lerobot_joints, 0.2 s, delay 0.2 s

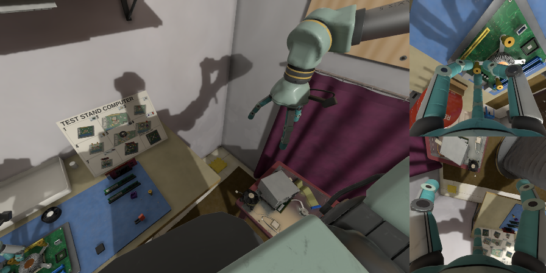R joints -8 125 6 123 -85 82 99, 340 -395 1146, 0 0 -100, 0 100 0, 142, tips 0 -82 147, 71 41 147, -71 41 147. L joints 57 71 -77 98 -128 87 -91, 417 457 866, 0 0 -100, -4 -100 0, 22, tips 0 19 146, 16 -10 146, -17 -9 147. Torso joints 432. Base. Camera 98 -35 1474, 63 -30 -71, -43 -90 0
{"right_j1.pos": -7.6, "right_j2.pos": 125.3, "right_j3.pos": 5.6, "right_j4.pos": 123.3, "right_j5.pos": -84.5, "right_j6.pos": 81.5, "right_j7.pos": 98.6, "right_grip.pos": 100, "right_thumb_x.pos": 0.0, "right_thumb_y.pos": -81.8, "right_thumb_z.pos": 146.7, "right_index_x.pos": 70.7, "right_index_y.pos": 40.8, "right_index_z.pos": 146.7, "right_middle_x.pos": -70.7, "right_middle_y.pos": 40.8, "right_middle_z.pos": 146.7, "left_j1.pos": 57.1, "left_j2.pos": 71.2, "left_j3.pos": -76.8, "left_j4.pos": 97.8, "left_j5.pos": -128.3, "left_j6.pos": 87.5, "left_j7.pos": -90.8, "left_grip.pos": 15, "left_thumb_x.pos": 0.0, "left_thumb_y.pos": 19.0, "left_thumb_z.pos": 146.4, "left_index_x.pos": 16.3, "left_index_y.pos": -9.5, "left_index_z.pos": 146.5, "left_middle_x.pos": -16.6, "left_middle_y.pos": -9.2, "left_middle_z.pos": 146.9, "t1.pos": 432.0, "forward.pos": 0.0, "left.pos": 0.0, "turn_left.pos": 0.0}

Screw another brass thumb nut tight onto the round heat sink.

{"right_j1.pos": -7.6, "right_j2.pos": 125.3, "right_j3.pos": 5.6, "right_j4.pos": 123.3, "right_j5.pos": -84.5, "right_j6.pos": 81.5, "right_j7.pos": 98.6, "right_grip.pos": 100, "right_thumb_x.pos": 0.0, "right_thumb_y.pos": -81.8, "right_thumb_z.pos": 146.7, "right_index_x.pos": 70.7, "right_index_y.pos": 40.8, "right_index_z.pos": 146.8, "right_middle_x.pos": -70.7, "right_middle_y.pos": 40.8, "right_middle_z.pos": 146.8, "left_j1.pos": 51.3, "left_j2.pos": 70.6, "left_j3.pos": -69.5, "left_j4.pos": 97.8, "left_j5.pos": -131.0, "left_j6.pos": 90.1, "left_j7.pos": -36.7, "left_grip.pos": 16, "left_thumb_x.pos": 0.0, "left_thumb_y.pos": 19.1, "left_thumb_z.pos": 146.4, "left_index_x.pos": 16.2, "left_index_y.pos": -9.7, "left_index_z.pos": 146.5, "left_middle_x.pos": -16.0, "left_middle_y.pos": -9.0, "left_middle_z.pos": 146.8, "t1.pos": 432.0, "forward.pos": 0.0, "left.pos": 0.0, "turn_left.pos": 0.0}
